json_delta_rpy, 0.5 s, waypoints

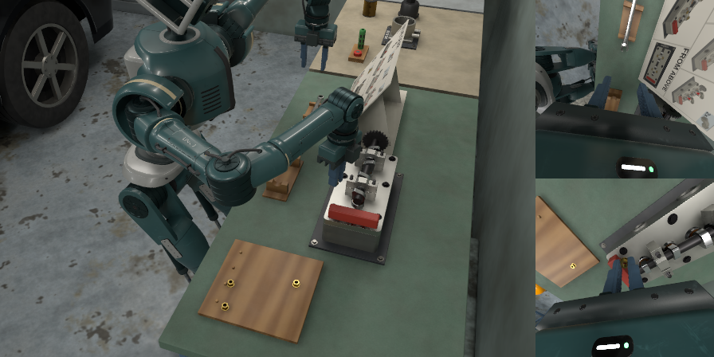R 476 -139 1012, -1 0 -100, 36 93 -1, 12. L 314 254 1082, -1 0 -100, 100 0 -1, 47. Base. Camera 616 -1061 1823, -24 71 -66, 95 32 0

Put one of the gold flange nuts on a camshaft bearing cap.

{"right": {"position": {"x": 25.6, "y": 146.3, "z": -2.8}, "rotation": {"roll": 0.2, "pitch": -0.4, "yaw": 46.3}, "grip": 0.00}, "left": {"position": {"x": 0.3, "y": 0.2, "z": -0.1}, "rotation": {"roll": -0.1, "pitch": 0.0, "yaw": 0.0}}, "base": {"forward": -0.2, "left": -0.1, "turn_left": 0.0}}
